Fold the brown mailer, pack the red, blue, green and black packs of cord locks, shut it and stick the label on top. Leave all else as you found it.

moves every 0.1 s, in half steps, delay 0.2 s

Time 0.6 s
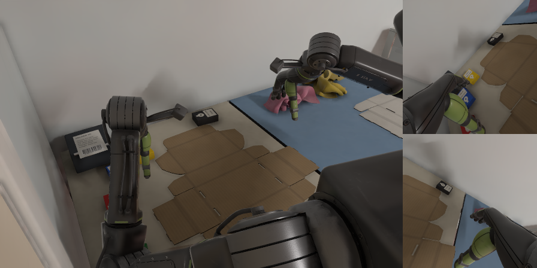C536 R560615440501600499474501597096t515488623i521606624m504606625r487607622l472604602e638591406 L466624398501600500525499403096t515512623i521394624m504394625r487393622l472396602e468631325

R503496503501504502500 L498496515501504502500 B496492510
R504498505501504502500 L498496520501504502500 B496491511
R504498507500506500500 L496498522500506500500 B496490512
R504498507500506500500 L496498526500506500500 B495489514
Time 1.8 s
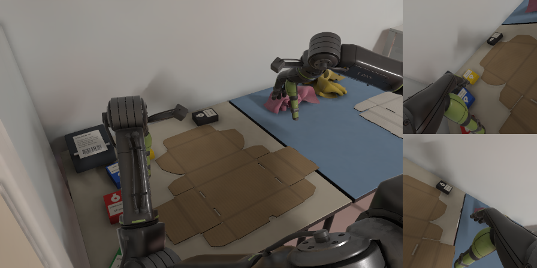C536 R560615440501600499475501597096t515488623i521606624m504606625r487607622l472604602e639590411 L466624399501600499525499403096t515512623i521394624m504394625r487393622l472396602e480625320

R503498510502508499500 L494498535502506501500 B493485519
R505498509500506500500 L494498533501508502500 B493485518
R505496509500506500500 L494496533500508500500 B493485518
R505498511501508502500 L495496533502506499500 B493485518
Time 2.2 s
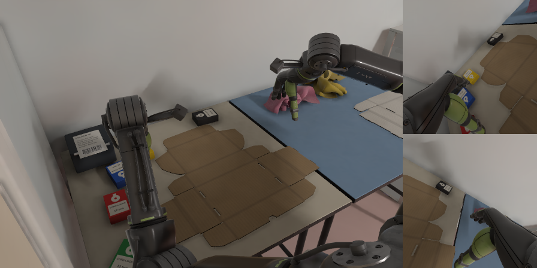C536 R560615440501600499475501597096t515488623i521606624m504606625r487607622l472604602e639590413 L466624399501600500525500403096t515512623i521394624m504394625r487393622l472396602e487622319

R503498510501508502500 L495498531502506501500 B493486517
R504498507500506500500 L494498529501506502500 B494487517
R504498507500506500500 L494496529500506500500 B494488516
R502498508500506500500 L496498526500506500500 B494488515
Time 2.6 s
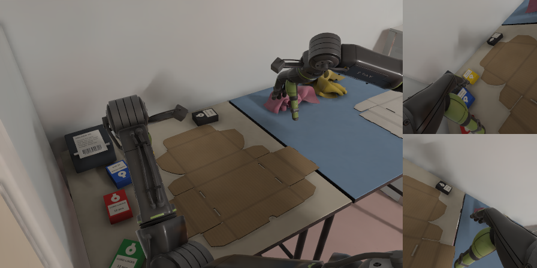C536 R560615440501600499475501597096t515488623i521606624m504606625r487607622l472604602e640589415 L466624398501600500525500403096t515512623i521394624m504394625r487393622l472396602e493618318

R502498508500504500500 L497498524500506500500 B495489513
R504496505500504500500 L498496521 B495490512
R504498507500504500500 L498498520500504500500 B496491511
R503498503500504500500 L496498516 B496492509
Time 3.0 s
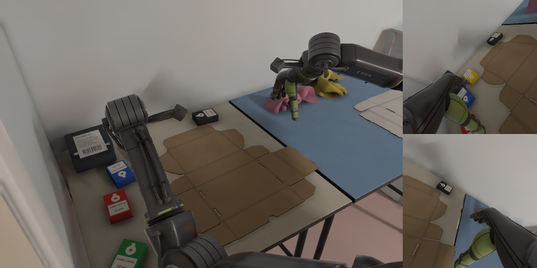C536 R560614440501600499474501597096t515488623i521606624m504606625r487607622l472604602e639589416 L466624398501600500525499403096t515512623i521394624m504394625r487393622l472396602e499614318

R503498503500504500500 L498496513502504501500 B497494508
R503498503 L499496511 B497495506
R502498501500502500500 L498496507500502500500 B498496505
hold
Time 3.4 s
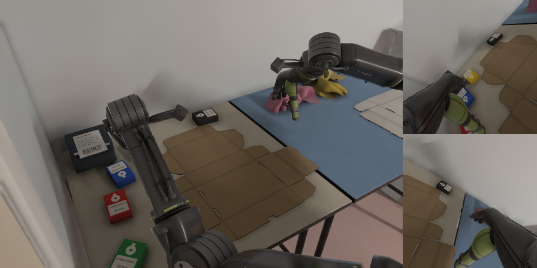C536 R560615440501600499474501597096t515488623i521606624m504606625r487607622l472604602e640589417 L466624398501600500525500403096t515512623i521394624m504394625r487393622l472396602e502612318

R502498499 L502498501 B500499501
hold
hold
hold
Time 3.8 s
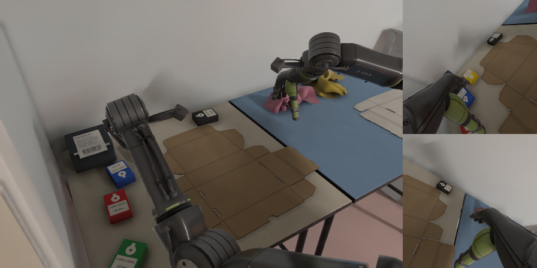C536 R560615440501600499474501597096t515488623i521606624m504606625r487607622l472604602e640589417 L466624398501600500525500403096t515512623i521394624m504394625r487393622l472396602e504611318

hold
R501498498
R496502495497498503500
R490506486494496506500
R483510480490494509500e500502500
R476512470487494512500
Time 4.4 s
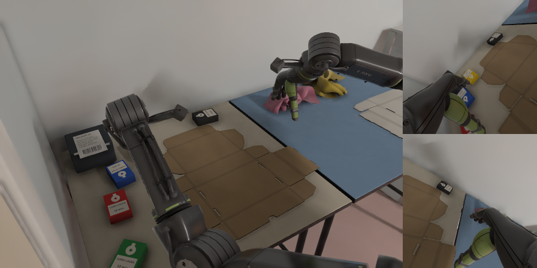C536 R560615439500600498474502596096t515488623i521606624m504606625r487607622l472604602e640589417 L466624398501600500525500403096t515512623i521394624m504394625r487393622l472396602e504611318

R472514463481492514500e502504499
R466518452476490518500e500502500
R461516443473492521500e502504499
R458516431467492523500e498506499
